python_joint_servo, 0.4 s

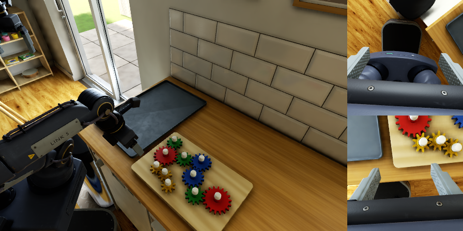R joints 12 -56 -32 126 -44 73 5, 73 -464 1086, 21 -22 -95, -71 -70 0, 80. L joints -49 28 -3 59 -13 108 44, 377 -16 1287, 0 0 -100, 0 -100 0, 110. Torso joints 544. Base. Camera -381 -611 1627, 74 1 -67, -1 -100 -2
right.servo_j([0.208, -0.970, -0.559, 2.196, -0.773, 1.275, 0.091])
right.gripper.move(0.080)
left.servo_j([-0.856, 0.484, -0.047, 1.033, -0.227, 1.877, 0.770])
left.gripper.move(0.110)
torso.move(0.544)
base.move(0.000, 0.000, 0.000)

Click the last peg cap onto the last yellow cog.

finish()
